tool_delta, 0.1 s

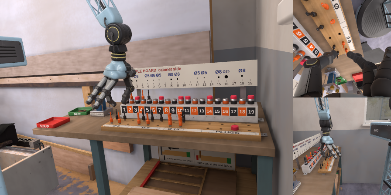R -139 187 891, -14 98 11, -76 -3 -65, 29, tips 0 -27 176, 30 125 157, 0 25 178, -30 125 157. Base. Camera 311, -2 20 98, 99 10 0

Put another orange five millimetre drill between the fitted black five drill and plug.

R501507518500500498501t500500500i500500500m500500500r500499501 B500500500
